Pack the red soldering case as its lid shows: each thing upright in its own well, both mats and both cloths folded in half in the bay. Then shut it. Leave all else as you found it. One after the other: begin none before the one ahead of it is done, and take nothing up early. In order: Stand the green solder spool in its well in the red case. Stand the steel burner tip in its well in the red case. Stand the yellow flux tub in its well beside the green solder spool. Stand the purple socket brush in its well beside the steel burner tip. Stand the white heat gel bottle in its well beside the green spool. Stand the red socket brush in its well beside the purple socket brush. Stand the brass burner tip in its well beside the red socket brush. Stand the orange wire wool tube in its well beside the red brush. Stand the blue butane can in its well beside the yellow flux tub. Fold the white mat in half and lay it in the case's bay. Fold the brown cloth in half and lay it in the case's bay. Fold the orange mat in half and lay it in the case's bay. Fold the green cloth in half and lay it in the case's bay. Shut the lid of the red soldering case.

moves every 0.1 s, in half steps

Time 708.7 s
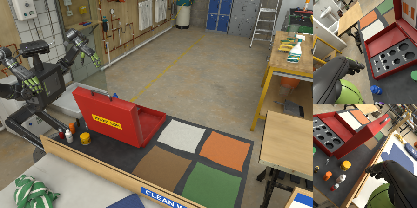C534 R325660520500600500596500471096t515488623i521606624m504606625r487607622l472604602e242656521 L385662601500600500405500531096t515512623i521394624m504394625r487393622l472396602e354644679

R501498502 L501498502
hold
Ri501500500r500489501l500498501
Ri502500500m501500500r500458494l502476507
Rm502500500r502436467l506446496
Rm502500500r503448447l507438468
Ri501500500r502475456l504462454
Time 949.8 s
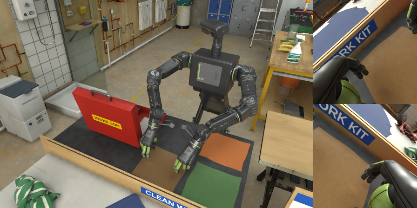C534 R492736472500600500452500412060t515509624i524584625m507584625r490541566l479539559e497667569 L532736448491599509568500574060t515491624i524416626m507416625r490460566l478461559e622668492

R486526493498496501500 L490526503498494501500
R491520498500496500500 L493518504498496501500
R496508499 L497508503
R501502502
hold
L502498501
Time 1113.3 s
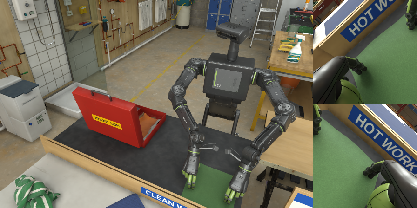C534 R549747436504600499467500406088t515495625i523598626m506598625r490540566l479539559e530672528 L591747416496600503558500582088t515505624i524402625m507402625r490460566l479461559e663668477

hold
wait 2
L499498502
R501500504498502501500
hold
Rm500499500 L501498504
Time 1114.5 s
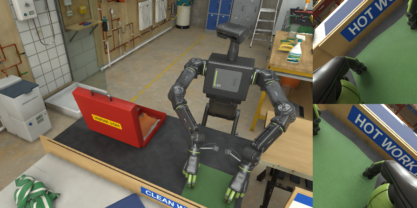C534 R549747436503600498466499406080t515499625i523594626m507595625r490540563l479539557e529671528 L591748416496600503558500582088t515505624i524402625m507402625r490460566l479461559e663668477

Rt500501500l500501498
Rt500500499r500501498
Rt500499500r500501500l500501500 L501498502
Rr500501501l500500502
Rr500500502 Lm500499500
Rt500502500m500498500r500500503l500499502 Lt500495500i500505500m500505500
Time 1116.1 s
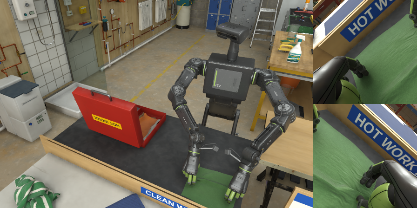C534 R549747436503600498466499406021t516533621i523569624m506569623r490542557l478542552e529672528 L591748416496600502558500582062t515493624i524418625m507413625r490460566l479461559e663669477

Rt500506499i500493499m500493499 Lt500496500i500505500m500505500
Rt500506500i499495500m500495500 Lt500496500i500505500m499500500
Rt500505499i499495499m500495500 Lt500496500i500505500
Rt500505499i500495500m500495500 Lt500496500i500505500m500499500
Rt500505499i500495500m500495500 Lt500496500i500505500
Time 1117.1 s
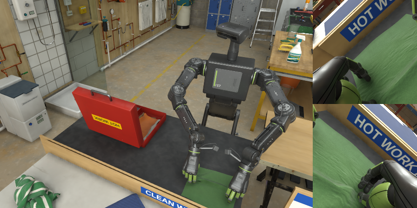C534 R549747436503600497466499406004t515540623i524559625m506558625r490540565l479539558e529671528 L591748416496600503558500582046t515484625i524433626m507414625r490460566l479461559e663669477

R501498502t500502501i500496500m500495500 Lt500495500i500506500
Rt500502501i500495500m500495500 Lt500495500i500506500
Rt500504500i500494499m500494499 Lt500495500i500506500
Rt500505500i500495500m500495500 Lt500494500i500506500
Rt500505500i500495500m500495500 Lt500494500i500506500
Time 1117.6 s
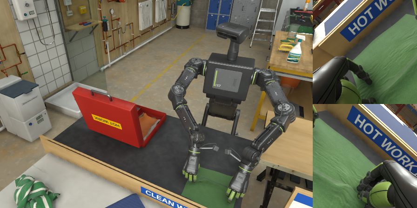C534 R549747436503600498466499406000t515542625i524552625m506551626r490540566l479539559e530671528 L591748416496600503558500582037t515480625i524442626m507414625r490460566l479461559e663669477

Rt500505499i500495499m500495499 Lt500493500i500506500
Rt500506498i499497499m500496498 Lt500493499i500506499
Rt501516495i498492497m499491496r500501498l500501498 Lt500492499i500506499
Rt502523492i497490496m498488494r500500497 Lt500492499i500506499
Rt502524491i497489496r500500497l501500497
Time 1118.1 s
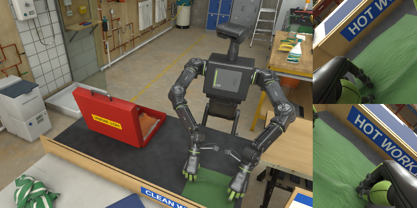C534 R549747436503600498466499406000t515544625i525549625m507548626r490540564l479540558e530671528 L591748416496600503558500582026t515474625i524451625m507414625r490460566l479461559e663669477

Ri496490496r500500497l501500498
Rt501523491r500500497l501501498 Lt500495500
Ri495490496r500500497l500500498 Lt500495500
Rt501523491r500500497l500500498 Lt500491499i500496501m497506500
Rl500500498 Lt500489499m497504502
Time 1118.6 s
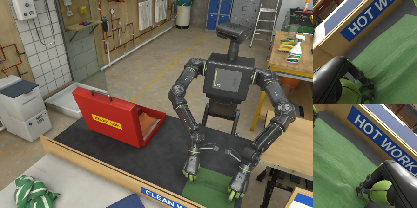C534 R549747436503600498466499406000t516544625i524550626m508548626r490540560l479540554e530672528 L591748416496600503558500582020t515469625i524453625m506415625r490460566l479461559e663669477

Rr500501497l500501498 Lt501489498
Ri497488495l500501498 L501498504t501492499i500496501m498504502
Li500496501m499505501
Rr499501499l500501499 Li500496501m499506500
Ri496490496l500501499 Li499496501m500507500
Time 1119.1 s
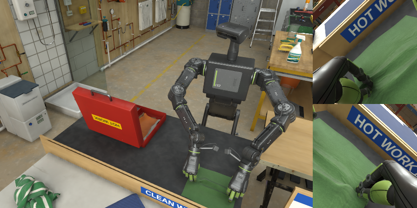C534 R549747436503600498466499406000t516544625i525549625m508548626r490541557l479541552e530671528 L591747416496600502558501581010t516458624i524446626m503420628r490460566l479461559e663668477

Rr500501499 Lm500507499
Rr500501499 Li499498500m500507499
Li499499500m500507499
Rr500501499 Li499499500m500506500
Li498501500m500506500
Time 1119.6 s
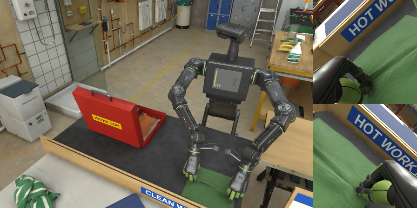C534 R549747436503600498466499406000t516544625i525549625m508548626r490542556l478542551e530671528 L591747416496600502558501581007t516457623i522443627m503426627r490460566l479461559e663668477

Li499501499m500506499
Lm500507499
Lm500507499
Li500503499
Lm501506499
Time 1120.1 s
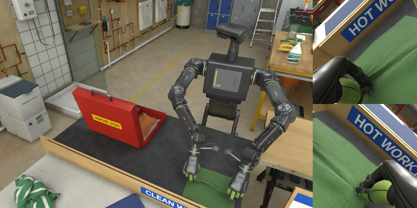C534 R549747436503600498466499406000t516544625i525549625m508548626r490543556l478542551e530671528 L591748416496600502558500582003t516457624i521445626m503432627r490460566l479461559e663669477

Li499504499m501506499
Lm501506499
Li500502499m500506499
Li500501499m500506498
Lm500506498
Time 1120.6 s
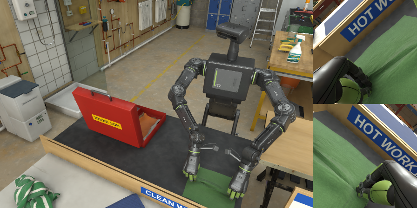C534 R549747436503600498466499406000t516544625i525549625m508548626r490543556l478542551e530671528 L591748416496600502558500582000t516458624i521446625m504438625r490460566l479461559e663669477

Li500502498m500506498
Li500503498m500506498
Li500504498m500506498
Lm501506499
Lm501505499
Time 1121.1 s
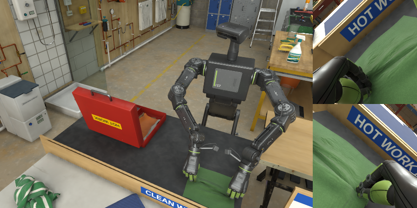C534 R549747436503600498466499406000t516544625i525549625m508548626r490543556l478542551e530671528 L591748416496600503558500582000t516458624i521447624m504445623r490460566l479461559e663669477

Lm501505498
hold
Lm500504498
hold
R499496504 L501494502
R499494504 L501490502
R501490502 L501484504
R501486502m497490494 L501480504
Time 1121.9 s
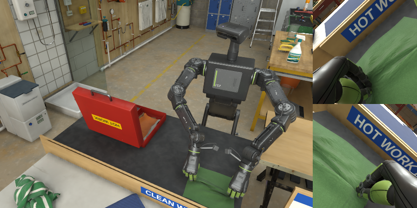C534 R549746436503600498466499406000t516544625i525549625m508548626r490543556l478542551e529671528 L591746416496600503558500582000t516459624i521448624m504447623r490460566l479461559e663668477

R501484502 L501478504
R499482502 L499476504
R499480504 L499476502
R501478504 L499478504
R501480502t499499499i499501500m499503499r500499502l501499502 L501482504
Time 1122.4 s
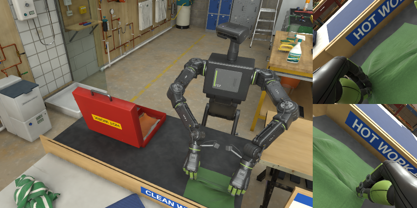C534 R549742436503600498466499406000t516544625i525549625m508548626r490543556l478542551e528668528 L591742416496600502558500582000t516459624i521448624m504447623r490460566l479461559e665665477

R499482502i500502500m498504499r500498505l501498504 L501486502
R499486504t499499498m498503500r500498507l501498506 L501490502
Rr500499506l500499505
Rt501504498i500501500m500499500r500500504
R501498502t502505498m500498499r500500501
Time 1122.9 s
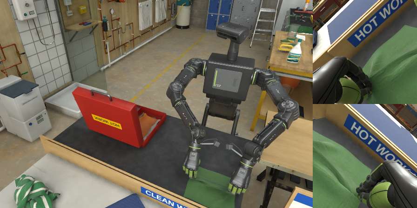C534 R549739436503600498466499406000t514540624i524548625m506551626r490540564l479540557e527667529 L591739416496600503558500582000t516459624i521448624m504447623r490460566l479461559e665664477

Rt502506498r500500499l500500499
Rm500498499r500500498
Rt502501499i502507502m500502500 L501496504
Rt501489501i504518503m500512501r500500501l501500501 L502492506
Rt501477501i503525502m500524502r500500502l500500502 L502486506
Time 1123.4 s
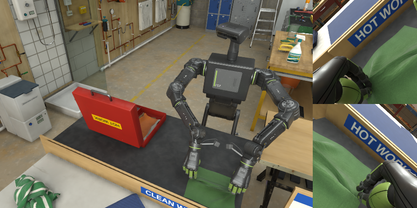C534 R549739436503600498466499406005t515536624i525556627m506557626r490540563l479539557e527667529 L591739416496600503558500582000t516459624i521448624m504447623r490460566l479461559e666663477

Rt500476500i501523500m500517500 L502484506
Ri499516497m500515499r500500502l500500502 L499484504
Ri498509498r500500502 L499484504
Rt500498500 L502482506
Rt500500501i499501500 L502482506
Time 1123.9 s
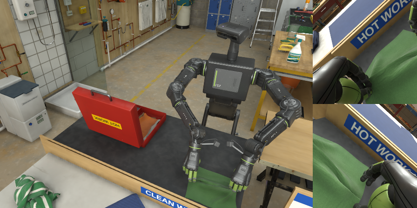C534 R549739436503600498466499406046t515516624i524577626m506576625r490540566l479539559e527667529 L592735416496600502558500582000t516459624i521448624m504447623r490460566l479461559e667661477

L500484506
Rt500501500 L501488504
L501490504
L501492504
hold
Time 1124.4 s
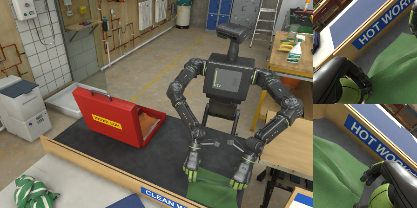C534 R549739436503600498466499406045t515517624i524577626m506577625r490540566l479539559e527667529 L592733417496600502558500582000t516459624i521448624m504447623r490460566l479461559e668660477

L499496502
L499496502
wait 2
L498500499
L496504493
L492508488
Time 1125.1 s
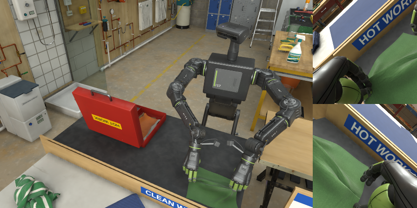C534 R549739436503600498466499406045t515517624i524577626m506577625r490540566l479539559e527667529 L591733415496600503558500582000t516459624i521448624m504447623r490460566l479461559e667661477

L490510486
L489512484
L489512482
L491514484
L492516486
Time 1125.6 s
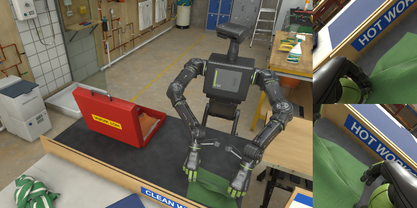C534 R549739436503600498466499406045t515517624i524577626m506577625r490540566l479539559e527667529 L588737410496600503558500582000t516459624i521448624m504447623r490460566l479461559e659667477

L492518488
L493518489
L494516491
L496516493
L496514495
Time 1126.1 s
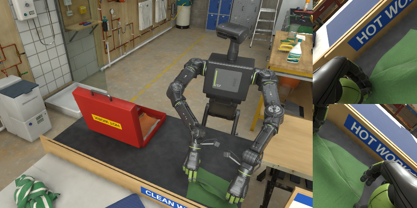C534 R549739436503600498466499406045t515517624i524577626m506577625r490540566l479539559e527667529 L586743406496600502558500582000t516459624i521448624m504447623r490460566l479461559e651673480

L497510497
L498504501
hold
hold
hold
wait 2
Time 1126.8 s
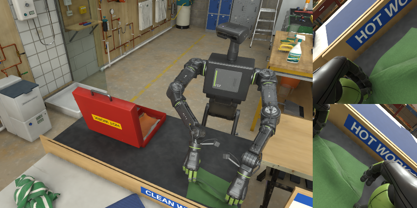C534 R549739436503600498466499406045t515517624i524577626m506577625r490540566l479539559e527667529 L585745405496600502558500582000t516459624i521448624m504448623r490460566l479461559e648675481

L504494505
L504494507
hold
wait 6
Rt500501500i500498500m500499500 Lt499501500i500501500m501500500
Rt500505500i500494500m500495500 Lt498517500i503483502m503482503
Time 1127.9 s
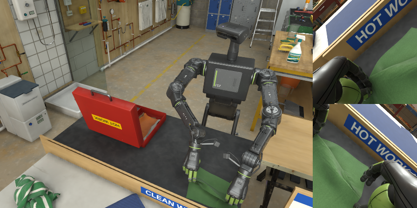C534 R549739436503600498466499406045t515517624i524577626m506576625r490540566l479539559e527667529 L586744405496600502558500582000t516459624i521448624m504448623r490460566l479461559e649675480

Lt498520500i503481502m504479503
Ri500494500m500495500 Lt499516499m503483502
Rt500504500i500495500m500495500 Lt500504500i500496500m500497500
Lt500498500i500502500m499503500
Rt500504500
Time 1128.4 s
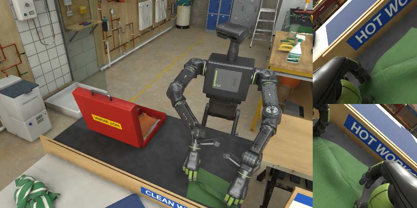C534 R549739436503600498466499406030t515523624i524568626m506569625r490540566l479539559e527667529 L586744405496600502558500582030t515476624i524431626m507430625r490460566l479461559e649675480

Rt500502500i500498500 Lt500498500m499502500
Rt500507499i499496499m500496499r500500499l500500499
Rt500502500i500498500m500498500r499500500l500499500
Ri500501500m501500500
Rr500500501l500500501
hold
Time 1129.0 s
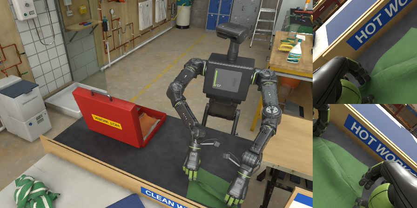C534 R549739436503600498466499406024t515527624i524566626m506566625r490540566l478539559e527667529 L586744405496600502558500582026t515474624i524433626m506432625r490460566l479461559e649675480

R504498505m500501500 L502492506
R509498510 L502486506
R514498513 L504478505
R516498514 L502472508
R519498518 L505472511e515476494
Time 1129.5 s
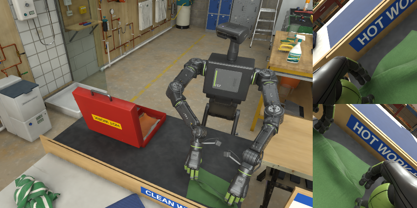C534 R551740438503600498466499406025t515527624i524567626m507568625r490540566l478539560e527667529 L586741406496600502558500582026t515474624i524433626m506432625r490460566l479461559e651672479

R519498518 L512474515e525472491
R519500518 L518480520
R519500518 L523490525500502500500
R519500518502500499500 L523496525
R519498516 L520496521
